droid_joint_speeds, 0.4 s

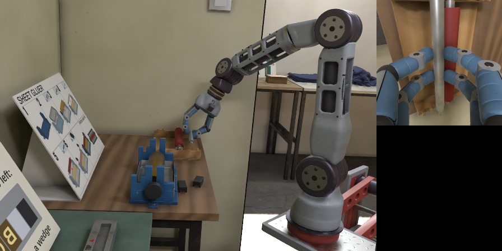R joints 79 -3 124 30 40 -61, 484 -428 77, 39 -30 -87, 69 -53 49, 10, tips 18 -13 146, 18 12 146, -18 12 146, -18 -14 146. Torso joints 150. Base. Camera 1342 547 454, -63 -73 -27, -76 64 5

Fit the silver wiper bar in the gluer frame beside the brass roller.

[-0.76, 0.11, -0.45, -0.90, 0.53, 1.40, 1.00, 0.000, 0.000, 0.000, 0.000, 0.000, 0.000, 0.000, 0.000, 0.000, 0.000, 0.000, 0.000, 0.000, 0.000, 0.000, 0.000]
